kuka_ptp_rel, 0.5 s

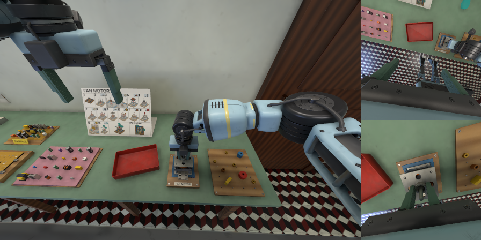R joints 108 10 -109 92 -89 72 -99, 442 -2 117, 0 -1 -100, 0 -100 1, 27. L joints 130 44 -74 108 118 -115 72, 377 212 463, 0 0 -100, 0 -100 0, 110. Torso joints 479. Base. Head 2 42. Camera 145 3 607, 74 3 -67, 3 -100 0

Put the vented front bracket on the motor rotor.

R: PTP_REL {A1 -0.85, A2 -0.21, A3 -0.47, A4 -0.44, A5 -0.76, A6 -0.61, A7 0.02}
R: GRIP(21.2)
